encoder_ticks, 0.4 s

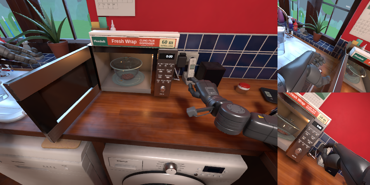R joints 85 68 -90 128 1 -60 89, 542 -249 1060, 71 1 -71, 71 1 71, 0, tips 33 78 94, 29 109 121, 5 40 64, -10 38 59, -22 37 54. L joints 57 50 6 102 59 -93 69, 523 393 1230, 50 -66 -57, -80 -61 0, 45, tips 15 -17 124, 21 -77 125, 4 -77 125, -13 -78 122, -28 -80 109. Torso joints 285. Base. Head 0 34. Camera 103 1 1390, 80 0 -60, 0 -100 0
3016,2821,1029,3507,2059,1369,3065,0,33,78,94,29,109,121,5,40,64,-10,38,59,-22,37,54,2691,2616,2120,3210,2725,992,2828,45,15,-17,124,21,-77,125,4,-77,125,-13,-78,122,-28,-80,109,285,0,0,2048,2048,2439

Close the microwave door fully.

3016,2820,1029,3506,2059,1368,3065,0,32,79,95,29,110,121,5,40,64,-10,38,59,-22,37,54,2556,2557,2125,3427,2619,1000,2999,46,15,-16,124,21,-77,125,4,-78,125,-13,-78,122,-27,-80,109,285,0,0,2048,2047,2439
